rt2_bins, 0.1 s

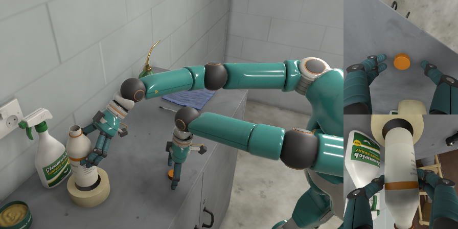R 829 -207 160, 75 28 -60, -32 95 3, 57, tips 0 -37 145, 12 38 146, -12 37 146. L 561 -182 19, 14 -11 -98, 31 95 -7, 74, tips 0 53 145, 12 -38 147, -12 -39 147. Camera 787 497 796, -25 -76 -60, -95 31 -1

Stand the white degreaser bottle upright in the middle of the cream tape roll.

0 128 128 128 128 128 128 170 128 128 128 128 128 128 128 128 128 128 128 129 128 128 128 109 128 127 128 128 128 128 128 128 128
